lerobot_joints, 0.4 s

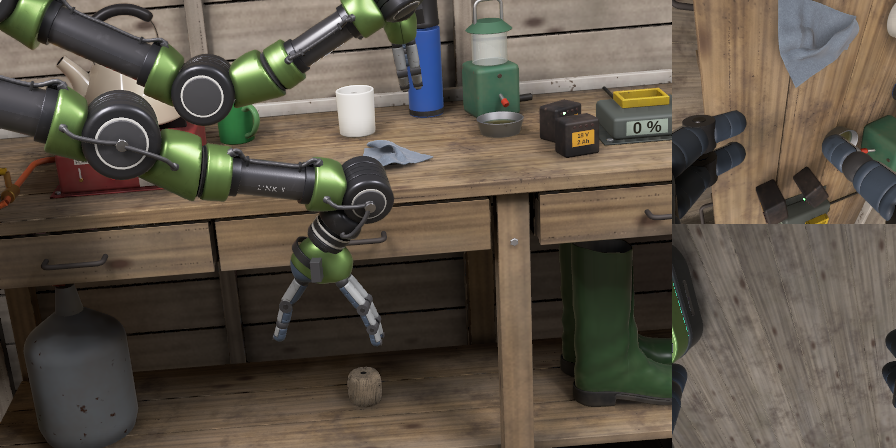R joints -22 59 16 15 -112 23, 626 29 748, 0 0 -100, 100 0 0, 126, tips 0 -75 146, 12 74 147, -12 74 147. L joints 10 53 66 -67 -98 -111, 707 498 1028, 3 45 -89, -20 88 44, 50, tips 0 34 145, 12 -33 147, -12 -33 147. Torso joints 516. Camera 959 -1415 1476, -19 92 -35, 98 18 -8
{"right_j1.pos": -22.1, "right_j2.pos": 59.0, "right_j3.pos": 16.2, "right_j4.pos": 15.1, "right_j5.pos": -112.2, "right_j6.pos": 23.2, "right_grip.pos": 100, "right_thumb_x.pos": 0.0, "right_thumb_y.pos": -74.8, "right_thumb_z.pos": 145.6, "right_index_x.pos": 11.5, "right_index_y.pos": 73.6, "right_index_z.pos": 146.7, "right_middle_x.pos": -11.5, "right_middle_y.pos": 73.6, "right_middle_z.pos": 146.7, "left_j1.pos": 10.1, "left_j2.pos": 53.0, "left_j3.pos": 66.5, "left_j4.pos": -67.5, "left_j5.pos": -98.1, "left_j6.pos": -111.0, "left_grip.pos": 40, "left_thumb_x.pos": 0.0, "left_thumb_y.pos": 34.1, "left_thumb_z.pos": 145.5, "left_index_x.pos": 11.5, "left_index_y.pos": -32.9, "left_index_z.pos": 146.6, "left_middle_x.pos": -11.5, "left_middle_y.pos": -32.9, "left_middle_z.pos": 146.6, "t1.pos": 516.4}

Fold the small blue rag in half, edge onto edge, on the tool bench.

{"right_j1.pos": -22.1, "right_j2.pos": 57.3, "right_j3.pos": 20.2, "right_j4.pos": 15.4, "right_j5.pos": -114.6, "right_j6.pos": 23.9, "right_grip.pos": 100, "right_thumb_x.pos": 0.0, "right_thumb_y.pos": -74.8, "right_thumb_z.pos": 145.6, "right_index_x.pos": 11.5, "right_index_y.pos": 73.6, "right_index_z.pos": 146.8, "right_middle_x.pos": -11.5, "right_middle_y.pos": 73.6, "right_middle_z.pos": 146.8, "left_j1.pos": 10.1, "left_j2.pos": 56.5, "left_j3.pos": 67.4, "left_j4.pos": -68.1, "left_j5.pos": -99.7, "left_j6.pos": -115.1, "left_grip.pos": 40, "left_thumb_x.pos": 0.0, "left_thumb_y.pos": 34.4, "left_thumb_z.pos": 145.5, "left_index_x.pos": 11.5, "left_index_y.pos": -33.3, "left_index_z.pos": 146.7, "left_middle_x.pos": -11.5, "left_middle_y.pos": -33.3, "left_middle_z.pos": 146.7, "t1.pos": 473.0}
